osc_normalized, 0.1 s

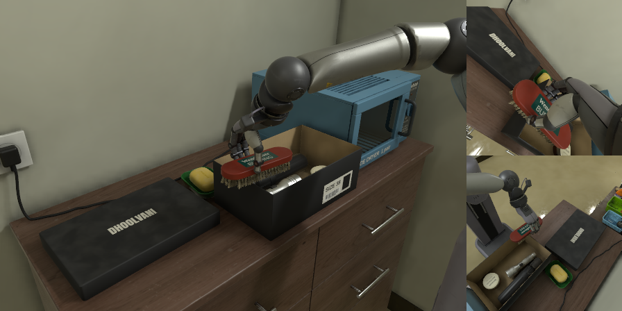R 503 24 1014, -8 0 -100, 99 -8 -8, 46, tips 13 10 104, 18 69 105, 3 69 105, -10 69 102. Camera 27 470 1375, 67 -58 -47, -66 -76 -1

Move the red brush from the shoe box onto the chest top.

[-0.011, 0.137, -0.004, -0.001, 0.001, 0.018, 0.22, 0.000, 0.000, 0.000, 0.000, 0.000, 0.000, 0.000, 0.000, 0.000, 0.000, 0.000, 0.000]
